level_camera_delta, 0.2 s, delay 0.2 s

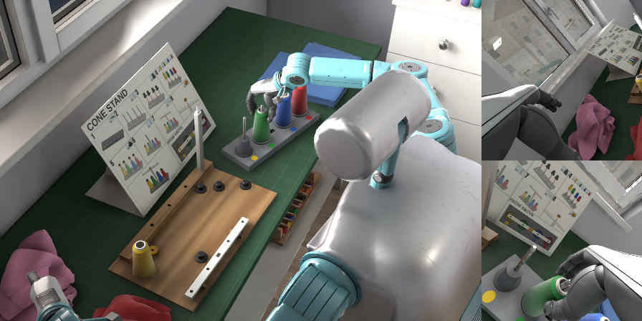R 65 1184 1445, -1 100 -1, -75 0 66, 42, tips 15 18 124, 24 75 126, 6 75 126. L -348 1038 690, -19 93 31, 53 36 -77, 96, tips 15 12 123, 21 -106 124, 4 -106 125. Base. Camera 2034, 0 69 73, 100 0 0

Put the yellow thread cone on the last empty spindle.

R500462499500500500508t500496500i500505500m500504500 L500500500
